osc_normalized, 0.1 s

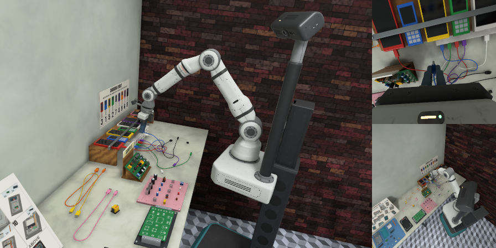R 629 147 961, 15 3 -99, 19 -98 0, 9. Base. Camera -156 1207 1549, 40 -84 -37, -87 -47 12

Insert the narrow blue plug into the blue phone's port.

[0.040, 0.080, -0.087, 0.002, 0.000, 0.045, 1.00, 0.000, 0.000, 0.000]
